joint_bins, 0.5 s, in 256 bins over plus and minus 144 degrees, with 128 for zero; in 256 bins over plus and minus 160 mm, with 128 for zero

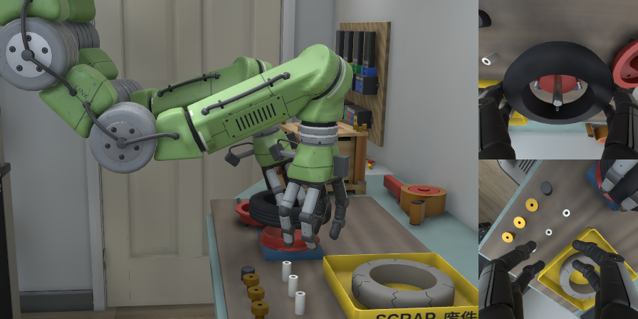R joints 1 -1 33 82 118 151 72, 494 -206 118, 0 1 -100, 72 70 1, 56, tips 19 -42 147, 18 30 147, -18 31 147, -18 -31 147. L joints -31 -13 46 74 27 -112 -24, 494 -4 106, 32 0 -95, 1 100 0, 126, tips 19 82 141, 18 -81 141, -18 -82 142, -18 83 141. Torso joints 824. Base. Camera 275 -1089 442, 11 97 -22, 99 -11 1

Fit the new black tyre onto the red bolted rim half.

128 128 128 128 128 128 128 50 128 141 126 128 118 125 128 116 125 128 140 125 128 128 126 127 127 131 127 255 128 128 128 128 128 128 128 127 128 128 128 128 128 128 128 128
